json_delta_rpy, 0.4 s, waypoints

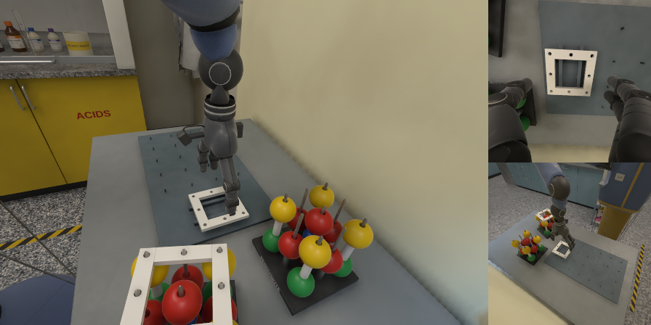R 747 -171 106, 1 0 -100, -7 100 0, 135, tips 0 -80 176, 15 78 178, -15 78 178. Base. Camera 628 -567 471, 34 74 -59, 93 -35 9

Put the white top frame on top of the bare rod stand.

{"arm": {"position": {"x": -0.5, "y": -0.1, "z": -70.9}, "rotation": {"roll": -0.1, "pitch": 0.4, "yaw": 0.5}, "thumb": {"thumb_x": 0.0, "thumb_y": -0.8, "thumb_z": 0.7}, "index": {"index_x": 0.0, "index_y": 0.4, "index_z": -0.1}, "middle": {"middle_x": 0.0, "middle_y": 0.0, "middle_z": 0.6}}}
